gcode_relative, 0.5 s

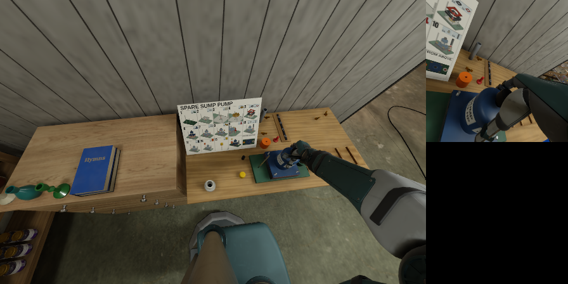R 345 449 1015, -1 1 -100, 58 82 0, 96, tips 15 -10 124, 24 101 126, 7 105 125. Base. Head 83 62. Camera -52 237 1635, 6 47 -88, 99 -12 0

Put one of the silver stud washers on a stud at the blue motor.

G91 G1 X-0.3 Y-0.3 Z48.9 A0.0 B0.0 C0.0 S95.5
